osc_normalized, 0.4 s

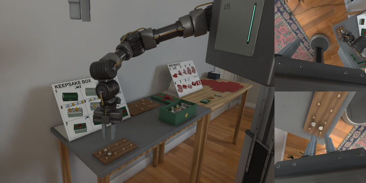R 532 -138 109, 0 0 -100, -98 22 0, 24. L 570 118 574, 1 0 -100, 0 -100 0, 110. Base. Camera 484 586 546, -9 -95 -31, -100 9 3

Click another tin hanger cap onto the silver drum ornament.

[-0.001, 0.004, -0.039, 0.001, 0.000, -0.042, 0.56, 0.000, 0.000, 0.000, 0.000, 0.000, 0.000, -1.00, 0.000, 0.000, 0.000]
